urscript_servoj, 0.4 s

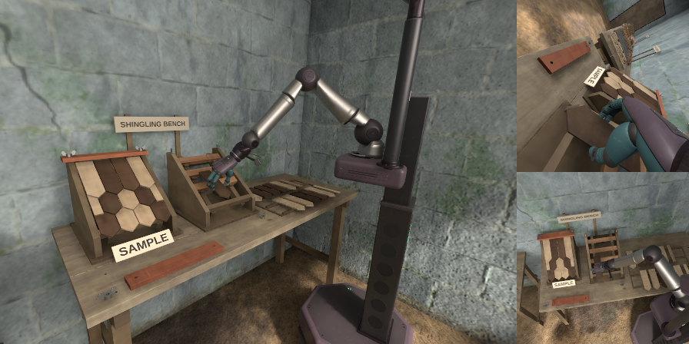R joints -30 53 14 86 -40 -1 -14, 549 420 939, 41 -8 -91, 18 98 0, 53, tips 15 12 124, 24 80 125, 7 80 125, -11 43 56, -22 42 51. Torso joints 770. Base. Camera -170 1168 1264, 55 -80 -25, -82 -57 4
servoj([-0.5159, 0.9317, 0.2365, 1.5056, -0.6928, -0.0238, -0.2499])
rq_move(114)
set_thumb([0.015, 0.012, 0.124])
set_index([0.024, 0.080, 0.125])
set_middle([0.007, 0.080, 0.125])
set_ring([-0.011, 0.043, 0.056])
set_little([-0.022, 0.042, 0.051])
set_torso([0.770])
set_base([0.000, 0.000, 0.0000])

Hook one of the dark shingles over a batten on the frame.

servoj([-0.5436, 1.0330, 0.2262, 1.3707, -0.6952, -0.0055, -0.2598])
rq_move(153)
set_thumb([0.016, 0.031, 0.122])
set_index([0.023, 0.071, 0.124])
set_middle([0.006, 0.072, 0.124])
set_ring([-0.010, 0.043, 0.056])
